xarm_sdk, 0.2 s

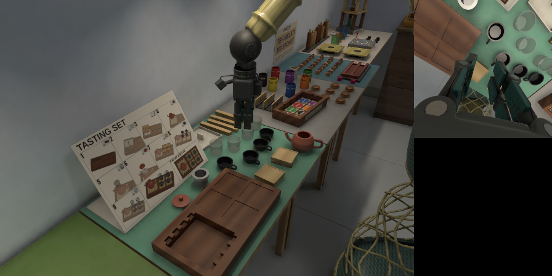R 702 -19 971, -1 0 -100, -13 -99 0, 31. Camera 679 811 1460, 14 -82 -56, -99 -14 -4
arm.set_servo_cartesian([702.1, -19.1, 970.9, -179.8, 0.4, -7.7])
arm.set_gripper_position(236)

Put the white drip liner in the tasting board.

arm.set_servo_cartesian([740.2, -62.1, 945.9, -180.2, 0.0, -13.2])
